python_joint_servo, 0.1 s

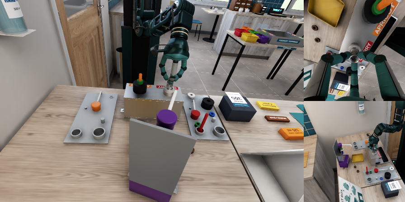R joints -26 -4 127 -24 -89 -149, 374 93 194, 0 0 -100, -98 21 0, 22, tips 0 -19 152, 16 9 152, -17 10 152. Torso joints 802. Base. Camera 898 -80 505, -77 15 -62, 12 99 10
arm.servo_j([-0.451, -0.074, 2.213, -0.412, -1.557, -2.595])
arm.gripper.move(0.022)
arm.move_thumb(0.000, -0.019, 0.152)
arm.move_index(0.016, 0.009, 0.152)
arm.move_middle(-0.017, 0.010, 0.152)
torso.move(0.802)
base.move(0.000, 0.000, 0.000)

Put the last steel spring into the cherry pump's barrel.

arm.servo_j([-0.452, -0.102, 2.153, -0.415, -1.476, -2.558])
arm.gripper.move(0.007)
arm.move_thumb(0.000, -0.015, 0.150)
arm.move_index(0.011, 0.005, 0.149)
arm.move_middle(-0.013, 0.007, 0.150)
